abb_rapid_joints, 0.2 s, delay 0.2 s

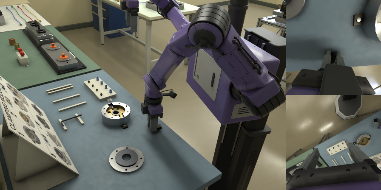R joints 170 75 50 114 15 -163 113, 344 -356 322, 0 0 -100, 0 100 0, 94. L joints 142 -4 44 121 -32 -41 87, 337 7 16, 0 0 -100, 2 -100 0, 19. Torso joints 705. Base. Camera 593 786 680, -22 -82 -53, -97 25 2
T_ROB_R: MoveAbsJ [169.7,75.5,50.1,113.6,15.3,-162.6,112.6], vmax, fine, tool0;
T_ROB_R: g_MoveTo 94.0;
T_ROB_L: MoveAbsJ [141.9,-3.8,44.0,120.8,-31.7,-41.5,87.4], vmax, fine, tool0;
T_ROB_L: g_MoveTo 19.2;
Set_torso [705.4];
Set_base [0.0,0.0,0.0];

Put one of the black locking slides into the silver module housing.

T_ROB_R: MoveAbsJ [169.8,75.5,50.1,113.7,15.4,-162.6,112.6], vmax, fine, tool0;
T_ROB_L: MoveAbsJ [142.4,-1.5,45.5,121.0,-31.4,-44.6,84.2], vmax, fine, tool0;
T_ROB_L: g_MoveTo 0.0;
